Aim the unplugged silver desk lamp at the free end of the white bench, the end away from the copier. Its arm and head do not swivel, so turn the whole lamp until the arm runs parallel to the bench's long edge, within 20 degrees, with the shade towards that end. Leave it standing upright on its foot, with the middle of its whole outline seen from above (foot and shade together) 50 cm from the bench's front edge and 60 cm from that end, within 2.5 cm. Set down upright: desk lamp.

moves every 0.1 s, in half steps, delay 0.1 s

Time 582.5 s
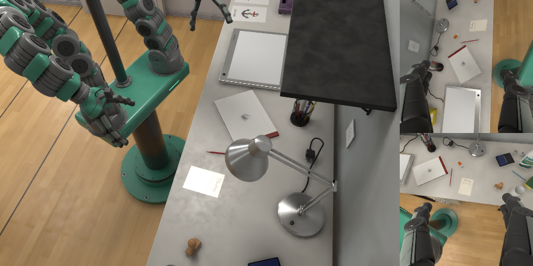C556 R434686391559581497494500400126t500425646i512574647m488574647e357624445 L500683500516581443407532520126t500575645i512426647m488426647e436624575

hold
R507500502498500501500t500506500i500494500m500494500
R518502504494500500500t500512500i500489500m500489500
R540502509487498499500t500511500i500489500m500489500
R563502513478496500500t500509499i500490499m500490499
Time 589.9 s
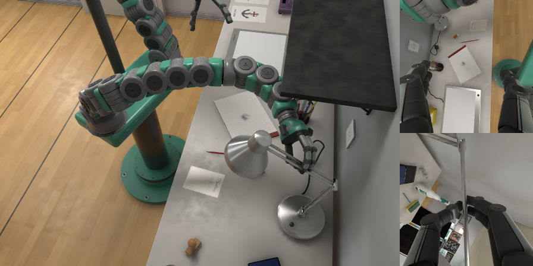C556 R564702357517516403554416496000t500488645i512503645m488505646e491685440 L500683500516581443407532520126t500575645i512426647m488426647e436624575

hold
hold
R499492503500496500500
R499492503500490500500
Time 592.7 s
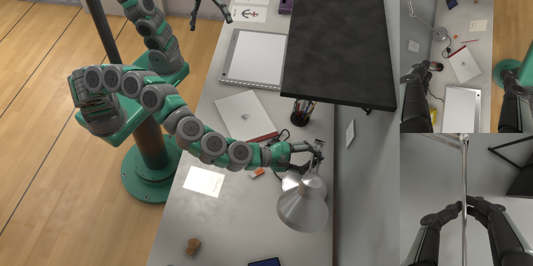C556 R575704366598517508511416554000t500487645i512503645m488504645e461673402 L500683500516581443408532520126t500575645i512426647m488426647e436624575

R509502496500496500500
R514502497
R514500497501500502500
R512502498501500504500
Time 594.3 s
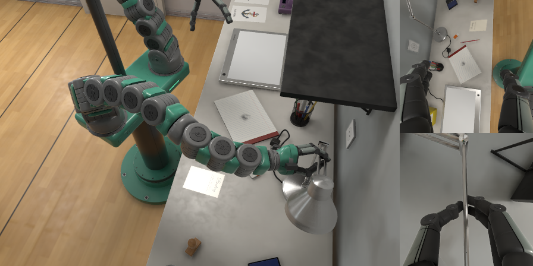C556 R580706365597521510512416554000t500488645i512504645m488506646e462676394 L500683500516581443408532520126t500575645i512426647m488426647e436624575

hold
hold
hold
hold
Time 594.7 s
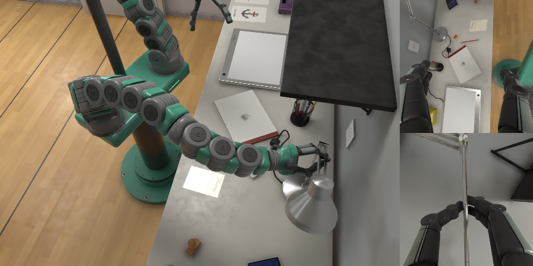C556 R580706365597521510512416554000t500488645i512504645m488506646e462676394 L500683500516581443408532520126t500575645i512426647m488426647e436624575

Rt500529483i500480488m500477487
hold
hold
hold
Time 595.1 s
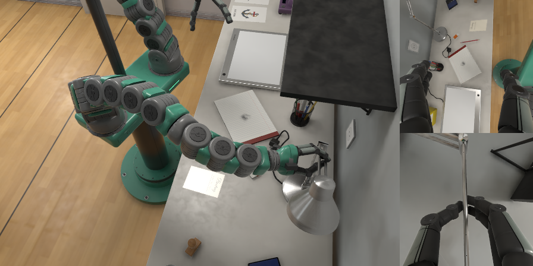C556 R580705365597521510512416554000t500489645i512504645m488506646e462676394 L500683500516581443408532520126t500575645i512426647m488426647e436624575

hold
hold
hold
hold
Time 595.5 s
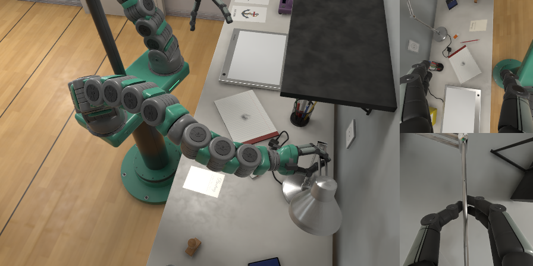C556 R580705365597521511512416554000t500489645i512504645m488506646e462676394 L500683500516581443408532520126t500575645i512426647m488426647e436624575

hold
hold
hold
hold
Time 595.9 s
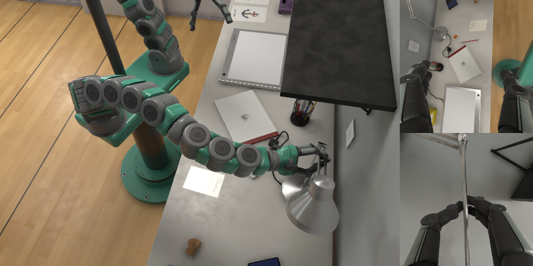C556 R579705365597521510512416554000t500489645i512503645m488506646e462676394 L500683500516581443408532520126t500575645i512426647m488426647e436624575

hold
Rm500476486
hold
hold
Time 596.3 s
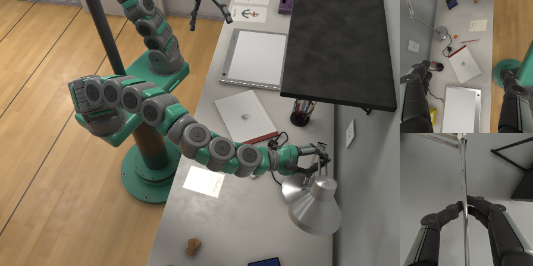C556 R579705365597521510512416554000t500489645i512503645m488506646e462676394 L500683500516581443408532520126t500575645i512426647m488426647e436624575

R498494501
hold
hold
hold
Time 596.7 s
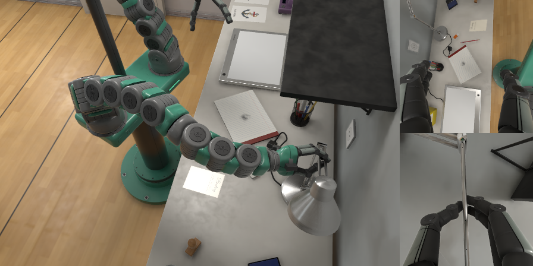C556 R579705364597521511512416554000t500488645i512503645m488506646e462676394 L500683500516581443407532520126t500575645i512426647m488426647e436624575

R498494501
hold
hold
hold
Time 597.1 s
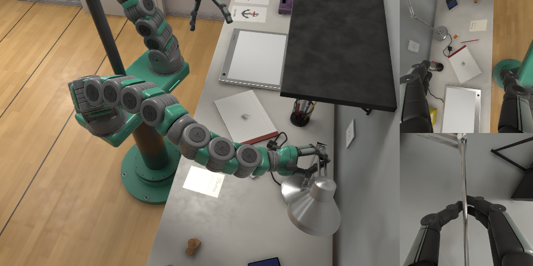C556 R579705364597521511512416554000t500488645i512503645m488505646e462676394 L500683500516581443408532520126t500575645i512426647m488426647e436624575

hold
R501502504t500516493i500490495m500487494
R503506507t500499500i500499500m500499500
R504508509i500501500m500501500
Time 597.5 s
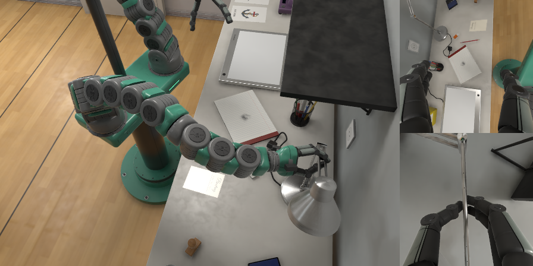C556 R579705364597521510512416554000t500488645i512503645m488506646e462676394 L500683500516581443408532520126t500575645i512426647m488426647e436624575

Rt500499500i500502500m500501500
Rt500499499i500502499m500502499
Rt500498500i500502500m500503500
Rt500491500i500513500m500512500
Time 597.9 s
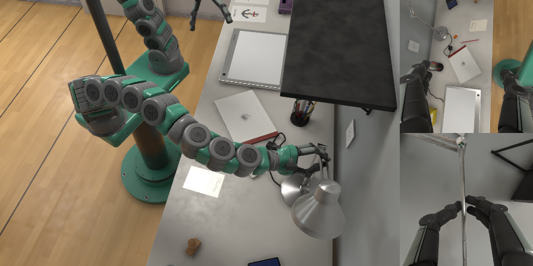C556 R580706365597521511512416554004t500485645i512506645m488508646e462676394 L500683500516581443408532520126t500575645i512426647m488426647e436624575

Rt500487500i500516501m500514500
Rt500492500i500513501
Rt500498500i500507501
hold
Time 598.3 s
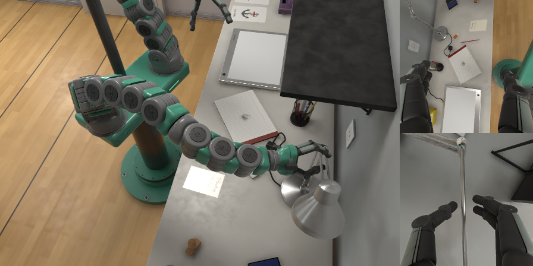C556 R580706365597521511512416554029t500475645i512520646m488521646e462676395 L500683500516581443408532520126t500575645i512426647m488426647e436624575

hold
R496500500
R491500499i500501500
R478498498
R461496498
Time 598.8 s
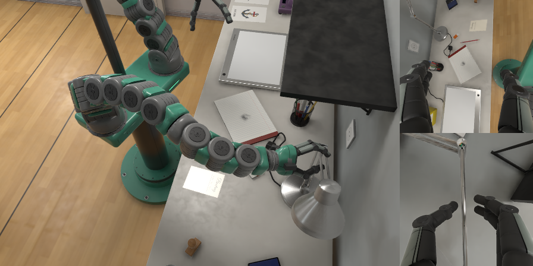C556 R579706365597521511512417554029t500476645i512522646m488522646e462676395 L500683500516581443408532520126t500575645i512426647m488426647e436624575

R444492498
R427486500
R414482498
R408484500
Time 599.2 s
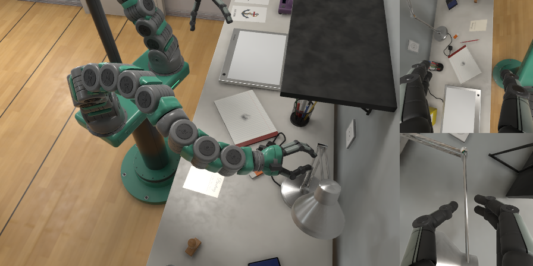C556 R566704365597520510512417554029t500476645i512522646m488522646e457670402 L500683500516581443407532520126t500575645i512426647m488426647e436624575

R412482503
R420486502
R436488501
R458494501
